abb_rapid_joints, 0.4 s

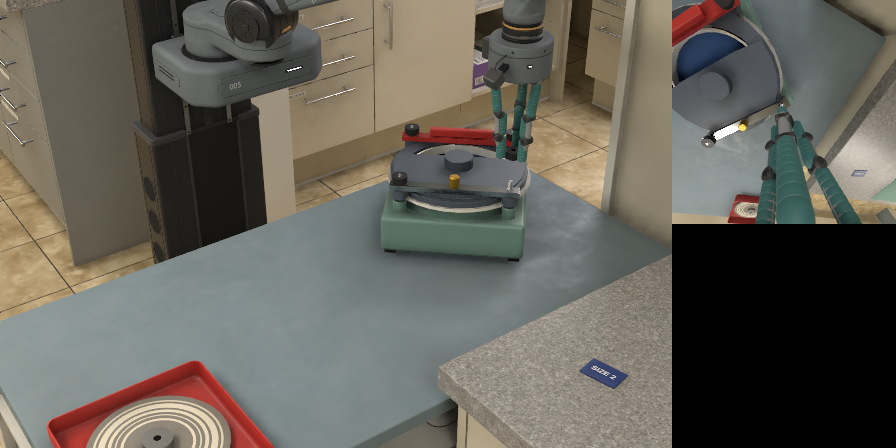R joints -5 -23 54 44 -31 99 -157, 650 236 209, 0 -1 -100, 44 90 -1, 25. Torso joints 806. Base. Camera 1741 -798 993, -72 45 -53, 55 84 -3
MoveAbsJ [-4.6,-22.8,54.4,43.6,-30.6,99.0,-156.8], vmax, fine, tool0;
g_MoveTo 25.4;
Set_torso [805.7];
Set_base [0.0,0.0,0.0];

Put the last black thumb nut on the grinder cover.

MoveAbsJ [-2.8,-25.0,55.1,45.7,-28.9,95.3,-154.5], vmax, fine, tool0;
g_MoveTo 20.9;
